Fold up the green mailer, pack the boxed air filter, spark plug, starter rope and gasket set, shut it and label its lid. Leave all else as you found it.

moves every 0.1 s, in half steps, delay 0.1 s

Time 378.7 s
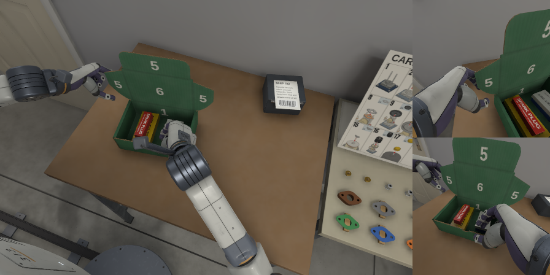C560 R478655337452586517523494597017t515531625i524563625m507563625r490540566l478539560e539656245 L438650379554584502481514403029t515475625i524431626m506431625r490460566l478461560e328626332

R500528500t500505500i500495500m500495500
R500528500t500505500i500495500m500495500
R500526500t500505500i500495500m500495500
R500518500t500505500i500495500m500495500
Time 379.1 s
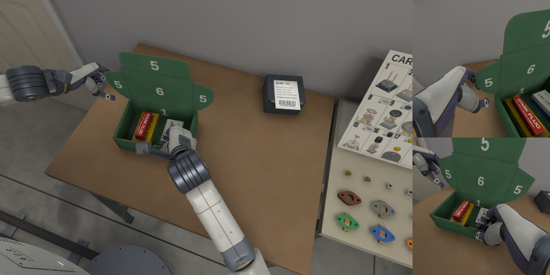C560 R478661337452586517523494597004t515537625i524557625m507556625r490540566l478539560e538658242 L438650379554584502481514403029t515475625i524431626m506431625r490460566l478461560e328626332

Rt500500499i500495500m500495500
Rt500503499i500497500m499499500
Rt501515495i499495498m499495497r500500498l500500499
Rt502527489i497490495m499490493r500500497l500500497
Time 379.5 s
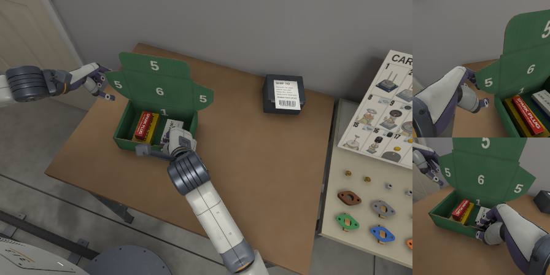C560 R479662337453587517523493597000t516538625i524553626m506554626r490540566l479539560e538658241 L438650379554584502481514403029t515475625i524431626m506431625r490460566l478461560e328626332

R500508500t503534483i496486493m499486491l501500497 L500502498
R500516500498502502500t503532484r500500497l501501497 L496502480500500504500
R500522500m499486492r500500497 L495500460500500506500
R500524498m503486492r500500497l500500498 L500498446501500512500
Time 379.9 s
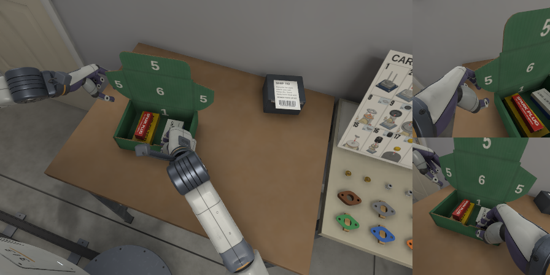C560 R478662337453587518523493597000t515541624i521553625m502552624r490540563l479540557e537658242 L438650377553585502481514403030t515475625i524431626m506431625r490460566l478461560e327626331

Rt504532484i499486493r500500497l500500498 L510500445501498514500e511502509
L522500450503500510500i500502499e525506514
Rr500500497l500500498 L535502455504500502500
L545504464509502491500i500504499
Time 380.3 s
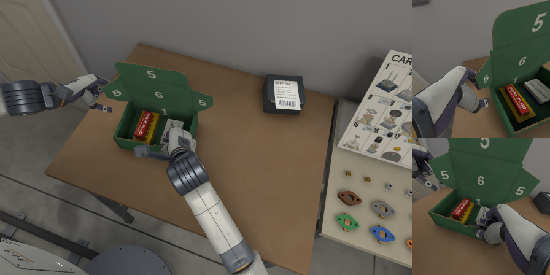C560 R479662337454587518523492597000t516540624i525552625m503552624r491540560l479540555e537658241 L440650366548588505481515403031t515475625i523429626m506431625r490460566l478461560e330628333

Ri496487494r499501497l500500498 L550508474515504485500
L551508486525504488500i500504499
L546506496536502495500
Rr500501499l500501498 L538504503540496503500i501502500
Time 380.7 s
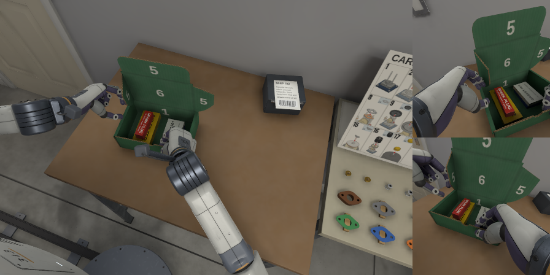C560 R479662337454587518523492597000t517541624i525553625m503552624r490541557l479540553e537658241 L448651363554583517481531407029t515476625i523433624m506431625r490460566l478461560e336636332

L531504506541492511500i501500500
L525504506539488515500e551530506
L523506510537488517500i501498501e553526508
Rr499502499 L527506514536484519500i501497501e563524511
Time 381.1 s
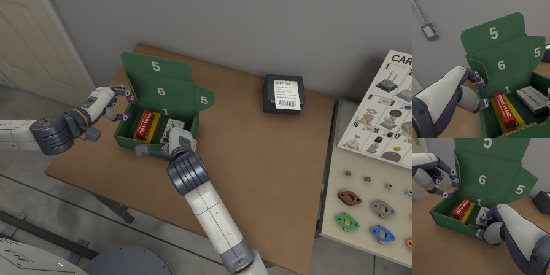C560 R479662337454587518523492597000t517541624i526553625m503552624r490541557l479541552e537658241 L452651365546580539484551415028t515476625i523435624m506431625r490460566l478461560e343641332

L529506518530480524500i501496501
L530504522526476526500i501496501
L526506524522476526500i501496501
L518504521516484519500
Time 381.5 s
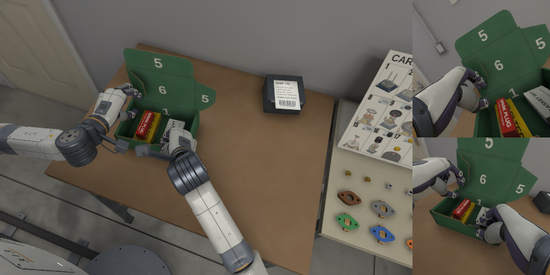C560 R479662337454587518523492597000t517541624i526553625m503552624r490543556l479542552e537658241 L457652369525575561486565425029t515476625i524432625m506431625r490460566l478461560e359646335

L509504517i500496500
L505502514
L501502512498500498500
L494500498489508491500
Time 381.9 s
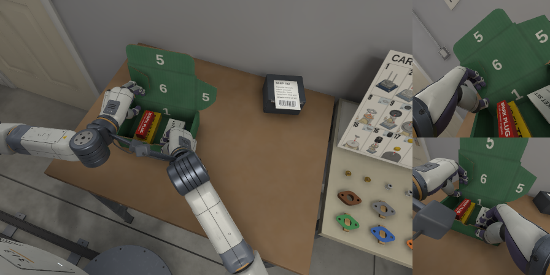C560 R479662337454587518523492597000t517541624i526553625m503552624r490543556l479542551e537658241 L458652371520574564485567427030t515476625i524431625m506431625r490460566l478461560e362646335

L483498487478516482500m500499500
L474496480472520476500i500498501
L474496480470520476500e425478492
L474498482468520478500i499499501
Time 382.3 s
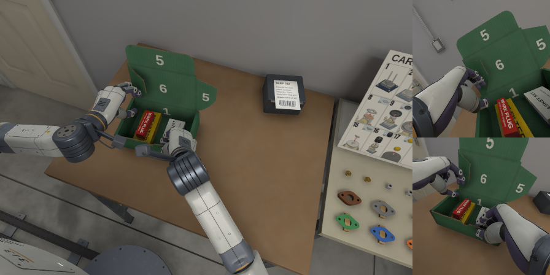C560 R479662337454587518523492597000t517541624i526553625m503552624r490543556l479542551e537658241 L455651368535579551485558420031t515475625i524429626m506431625r490460566l478461560e354645334

L475496484464518481500
L471498488461514483500i499500500
L471496492459508489500i500501500
L466498499459506495500
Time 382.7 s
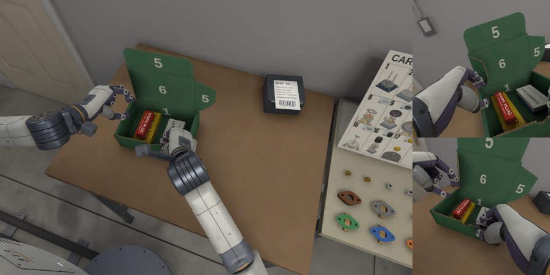C560 R479662337454587518523492597000t517541624i526553625m503552624r490543556l479542551e537658241 L449651364550583524482537409031t515476625i523429626m506430625r490460566l478461560e339638332

L460496503460504499500i501501499
L451496514470502504500
L449496520483500507500i500501500
L465500517492500507500
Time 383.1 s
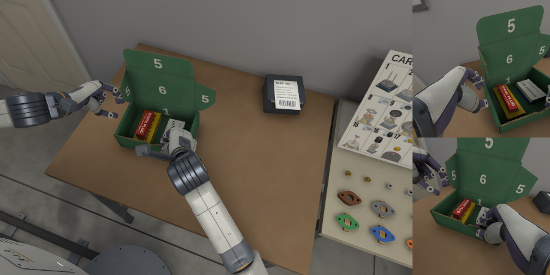C560 R479662337454587518523492597000t517541624i526553625m503552624r490543556l479542551e537658241 L440650364549587506480517404030t515476625i524430625m506430625r490460566l478461560e330630331

L485502509
hold
hold
hold
hold
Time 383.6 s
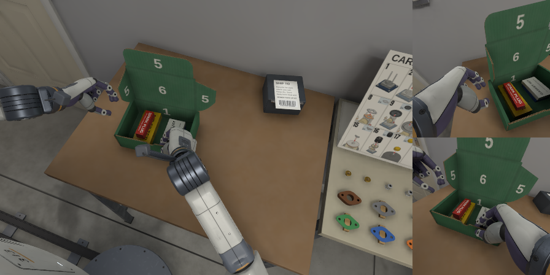C560 R479662337454587518523492597000t517541624i526553625m503552624r490543556l479542551e537658241 L438650365548588505480516403030t515476625i523431626m506430625r490460566l478461560e328629330

hold
L504502504
hold
hold
L500502502
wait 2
R498514498496504504500t501517493i497493497m502493496 L509500467492502499500t500497499i500503499m500501499e502496504
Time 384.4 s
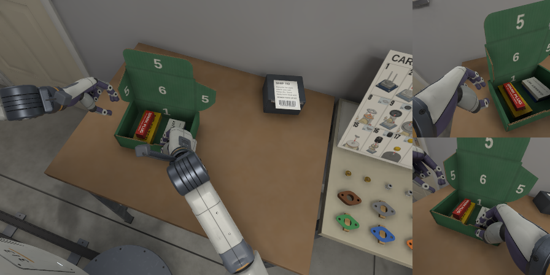C560 R479662337454587518523492597000t517541624i526553625m503552624r490543556l479542551e537658241 L438650366548588505480516403030t515476625i523431626m506430625r490460566l478461560e329629331

R498508500496508504500t500501500i500499500m500499500 L519502436482506499500t501488497i500507498m500505498r500500498l501500498
R498506500t500498500i500502500m499502500 L540508421476510498500t500496499i500503499m500502499r499500500l501500500
R498500500t500496500i501504500m499503500 L558516427472510498500t501488497i499506499m500505499r500500498l500500498
R498474500t499490500i502510500m499511500r500499502l500499502 L571522432470510496500t502482494i499509498m499509498r500500497l500500497
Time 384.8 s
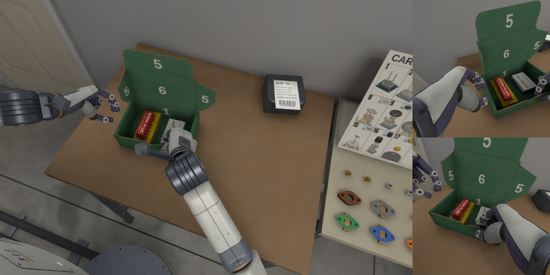C560 R479662337454587518526493596000t517539625i526554625m503554625r490543556l478542551e537658242 L442651356549587495477507403018t516468623i523436624m506434624r490460565l479460559e331630332

R504446496t499483499i500514500m501516500r501497503l500498504 L569522438470510496500t499504502i501498501m500501502r500500501l500500501
R536438477t499488499m502512500r500498506 L545514460480508498500t499503502i500499501m500500501r500500501l500500501
R575452460t499494500i498506500m503505500r500499504l501498503 Lt498514504i501494502m500495502r500500502l500500502
R602468468502500500500i498502500l501499503 Lr500500501
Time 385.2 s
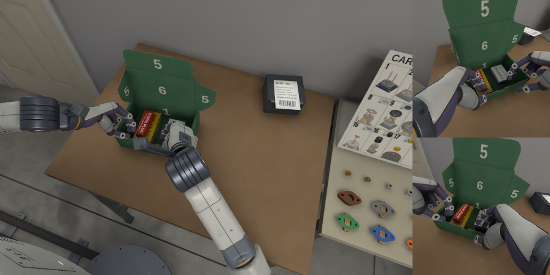C560 R483653335453586518526494596029t516524624i526568625m504569625r490540561l478539555e542653240 L454654343550583475471490405013t515465623i523438625m506437625r490460565l478461559e343636335

R606474498504498502500r500500502 Lt500506501m500498501
R598482542506498502500r500500502
R586490575506498502500r500500502l500500502 Li500499500
R578494592506498500500r500500502
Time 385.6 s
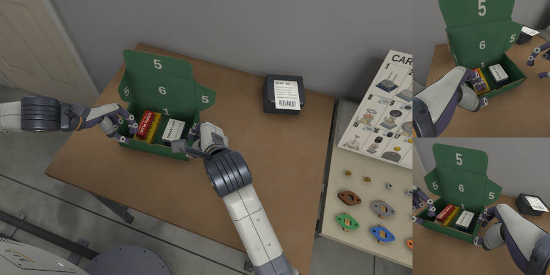C560 R500649334452586520526492596030t515524625i524569625m506569625r490540563l479539557e549647234 L455654343550583475470490405022t515471624i524435626m506434625r490460566l478461559e343636335

R576496596506498500500r500500502
R574496596506498500500r500500502
R564500593506498502500
R510512573
